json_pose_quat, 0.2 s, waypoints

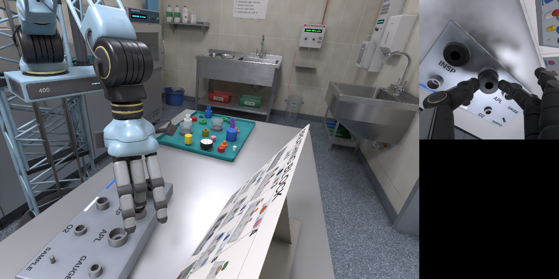R 807 -115 93, 12 -7 -99, 92 -38 14, 33, tips 0 -29 175, 30 95 176, 0 27 177, -30 95 176. Base. Camera 1181 -348 439, -55 72 -43, 77 63 6
{"arm": {"position": [0.807, -0.115, 0.093], "rotation": [0.063, 0.829, 0.554, 0.028], "gripper": 0.033, "thumb": [0.000, -0.029, 0.175], "index": [0.030, 0.095, 0.176], "middle": [0.000, 0.027, 0.177], "ring": [-0.030, 0.095, 0.176]}, "base": [0.000, 0.000, 0.000]}

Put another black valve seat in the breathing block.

{"arm": {"position": [0.809, -0.117, 0.090], "rotation": [0.030, 0.831, 0.555, 0.016], "gripper": 0.018, "thumb": [0.000, -0.017, 0.171], "index": [0.030, 0.095, 0.177], "middle": [0.000, 0.007, 0.170], "ring": [-0.030, 0.095, 0.177]}}
